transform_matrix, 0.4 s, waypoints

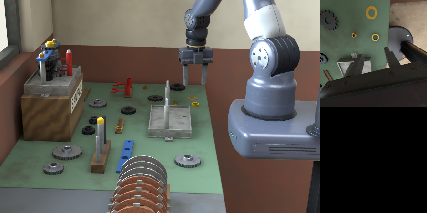R 268 -287 100, 0 0 -100, -97 -23 0, 54. Camera 368 1437 669, 1 -93 -36, -100 -2 2
matrix: 0.225 -0.974 -0.002 0.268 -0.974 -0.225 0.001 -0.287 -0.002 0.001 -1.000 0.100; gripper: 0.054

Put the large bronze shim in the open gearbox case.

matrix: -0.002 -1.000 0.003 0.267 -1.000 0.002 -0.004 -0.387 0.004 -0.003 -1.000 0.037
